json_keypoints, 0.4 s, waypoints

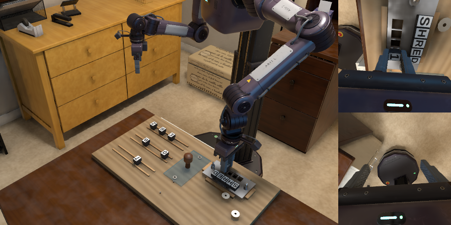R 417 -146 892, 0 0 -100, -34 -94 0, 110. L 300 526 819, 0 0 -100, 90 44 0, 25. Base. Camera 778 1218 1656, -28 -75 -60, -94 35 1
{"right": {"points": [417.3, -146.2, 1012.0, 439.7, -85.1, 892.0, 395.3, -207.3, 891.9]}, "left": {"points": [300.4, 526.6, 939.3, 320.3, 536.3, 819.3, 280.0, 516.5, 819.4]}, "base": [0.0, 0.0, 0.000]}

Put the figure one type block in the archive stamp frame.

{"right": {"points": [417.3, -146.4, 1011.9, 439.7, -85.2, 892.0, 395.3, -207.4, 891.9]}, "left": {"points": [300.6, 526.7, 930.7, 318.0, 535.2, 810.7, 283.0, 518.0, 810.7]}, "base": [0.0, 0.1, 0.000]}
